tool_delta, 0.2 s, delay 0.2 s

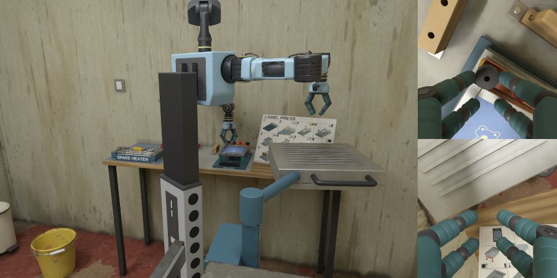R 482 211 1299, 0 100 0, -85 0 53, 21, tips 19 -18 131, 19 18 131, -19 18 131, -19 -18 131. L 119 478 1816, 0 100 0, 97 1 26, 23, tips 19 19 131, 19 -20 132, -19 -17 131, -19 16 131. Base. Camera 1426, 0 25 97, 100 2 0

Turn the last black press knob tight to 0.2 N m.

R500500500500500500499t500501500i500500500m500500500r500501500 L507486500500500595480t500466480i500547467m500543471r500458469 B500500500
